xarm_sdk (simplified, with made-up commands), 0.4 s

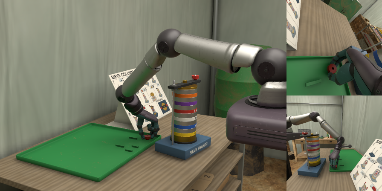R 605 -233 23, 0 0 -100, -58 -81 0, 23, tips 16 26 124, 24 65 125, 6 64 125, -10 40 63, -21 39 57. Base. Camera -113 1058 551, 48 -84 -23, -87 -50 0
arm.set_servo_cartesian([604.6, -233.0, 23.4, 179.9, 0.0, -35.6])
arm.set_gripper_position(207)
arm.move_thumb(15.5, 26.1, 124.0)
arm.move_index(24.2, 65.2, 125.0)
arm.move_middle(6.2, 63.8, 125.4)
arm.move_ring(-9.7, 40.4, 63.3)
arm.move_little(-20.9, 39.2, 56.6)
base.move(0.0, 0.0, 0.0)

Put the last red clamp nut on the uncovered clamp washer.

arm.set_servo_cartesian([604.7, -233.6, 48.0, 179.9, 0.0, -35.6])
arm.set_gripper_position(77)
arm.move_thumb(16.2, 40.2, 120.6)
arm.move_index(23.0, 58.0, 123.8)
arm.move_middle(6.2, 55.8, 122.4)
arm.move_ring(-9.7, 40.4, 60.3)
arm.move_little(-20.8, 39.5, 54.0)
base.move(-0.1, 0.1, 0.0)
